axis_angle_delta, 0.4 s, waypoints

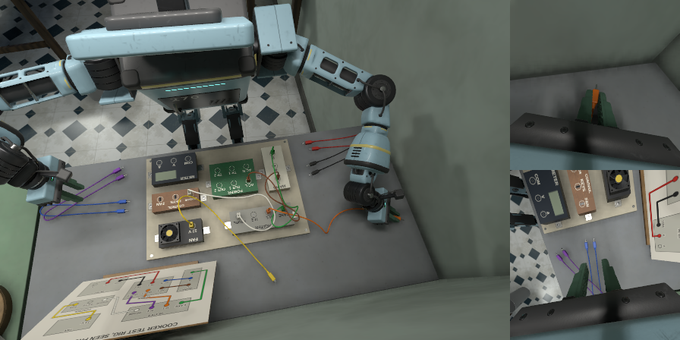R 400 -358 224, 0 18 -98, 100 0 1, 25. L 569 598 15, 33 73 -59, 91 -42 -1, 11. Base. Camera 719 82 932, -40 7 -91, 16 99 0

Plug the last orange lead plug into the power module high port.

left position: 0.0 0.0 4.5; gripper: 0.0
base: 0.0 0.0 0.0
